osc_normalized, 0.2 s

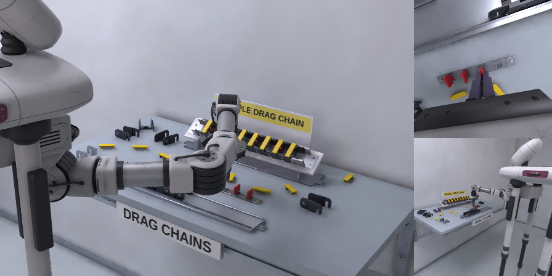R 795 -16 899, 0 0 -100, -16 99 0, 4. Base. Camera -379 -1183 1674, 64 68 -37, 74 -67 4

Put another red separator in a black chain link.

[-0.114, 0.072, 0.157, 0.001, -0.001, -0.389, 1.00, 0.000, 0.000, 0.000]
